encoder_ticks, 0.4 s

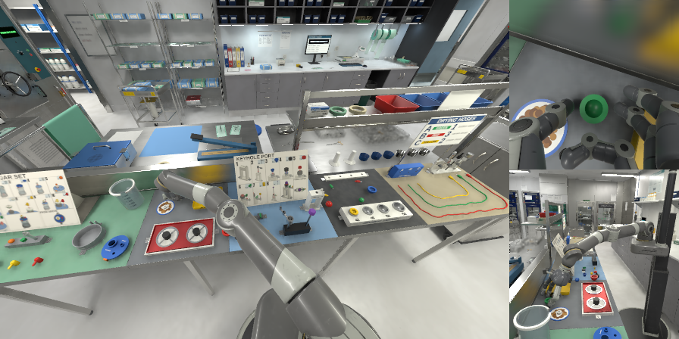R joints -46 91 72 29 -113 69 116, 554 745 34, 38 28 -88, 59 -81 0, 64, tips 0 -45 176, 30 54 178, 0 43 179, -30 -25 119. Torso joints 863. Base. Camera 21 175 837, 71 15 -68, 21 -98 0
1528,3078,2862,2383,763,2836,3365,64,0,-45,176,30,54,178,0,43,179,-30,-25,119,863,0,0,2048

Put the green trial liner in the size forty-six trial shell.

1529,3078,2862,2383,763,2836,3365,27,0,-31,176,30,41,177,0,29,178,-30,-25,119,863,0,0,2048
